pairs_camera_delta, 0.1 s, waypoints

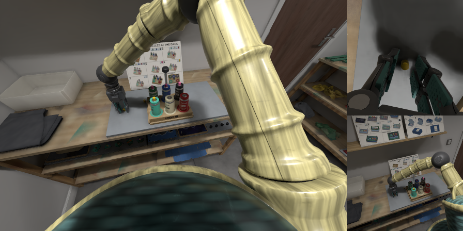R -310 -44 716, -1 64 77, 98 -16 15, 32. Camera 1378, 0 -65 -76

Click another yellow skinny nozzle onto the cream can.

position x=+0 y=+0 z=+0 rotation rx=+0.1 ry=+0.2 rz=-0.2 grip=-32
